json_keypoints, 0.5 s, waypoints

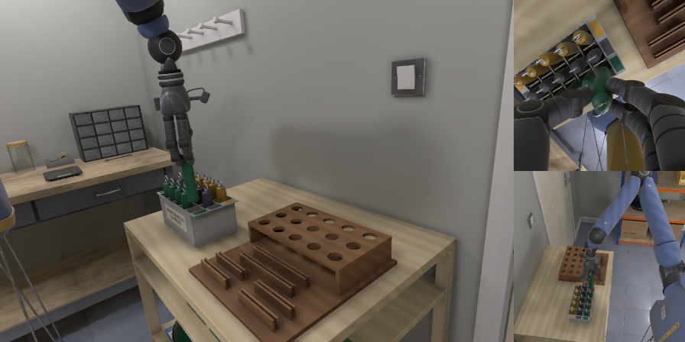R 516 -389 256, 5 5 -100, -72 -69 -7, 14, tips 0 -18 176, 15 18 178, -15 19 178. Base. Camera 67 -1084 432, 68 67 -28, 68 -73 -10
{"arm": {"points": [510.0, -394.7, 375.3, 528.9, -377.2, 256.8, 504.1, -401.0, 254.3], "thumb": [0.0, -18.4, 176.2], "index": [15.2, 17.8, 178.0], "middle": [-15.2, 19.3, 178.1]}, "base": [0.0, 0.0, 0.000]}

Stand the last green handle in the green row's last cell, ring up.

{"arm": {"points": [514.2, -395.7, 317.0, 523.9, -382.1, 197.7, 509.7, -396.7, 196.6], "thumb": [0.0, -3.0, 169.8], "index": [15.2, 6.7, 174.2], "middle": [-15.2, 6.3, 173.7]}, "base": [0.0, 0.1, 0.001]}
